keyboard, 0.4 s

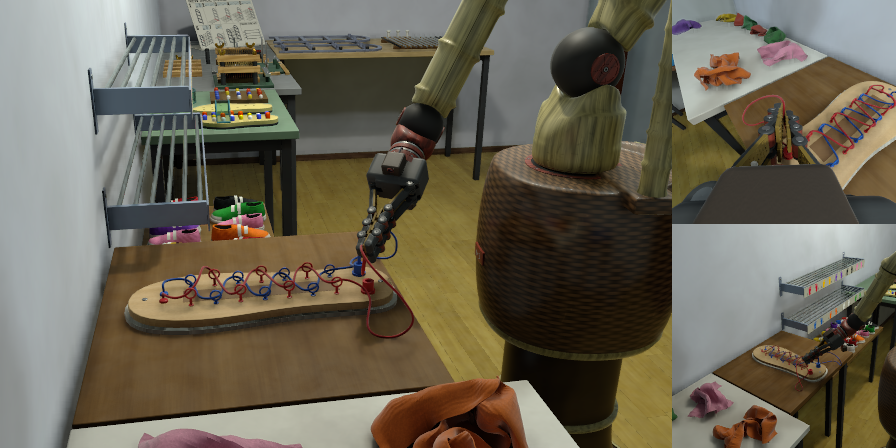R 54 442 1025, -36 50 -79, -91 0 41, 2. Camera 556, 0 37 93, 100 -1 0

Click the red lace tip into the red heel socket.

> x2
